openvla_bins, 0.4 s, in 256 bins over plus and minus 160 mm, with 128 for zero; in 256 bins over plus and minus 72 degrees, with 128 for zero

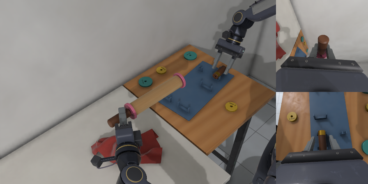R 362 -102 1223, -34 89 30, -72 -45 53, 50. L -47 71 857, -13 -69 71, -7 -70 -71, 27. Base. Camera 869, -7 -70 -71

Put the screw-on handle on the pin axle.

129 136 137 129 128 128 115 128 128 128 128 128 128 0 128 128 128
